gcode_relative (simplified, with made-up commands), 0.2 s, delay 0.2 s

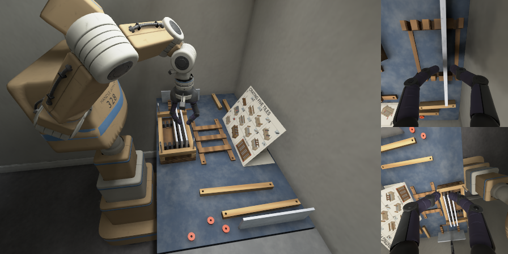R 382 -203 393, 0 0 -100, -97 22 0, 15, tips 0 -16 146, 0 16 147. L 433 499 132, 0 0 -100, -1 100 0, 21, tips 0 20 146, 0 -19 146. Base. Camera 327 -699 821, 12 73 -68, 99 -14 2

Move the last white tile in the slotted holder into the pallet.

T1 G91 G1 X0.0 Y0.0 Z0.0 A0.0 B0.0 C0.0 S15.1
T2 G91 G1 X0.1 Y-0.3 Z-6.4 A0.0 B0.0 C0.0 S21.6
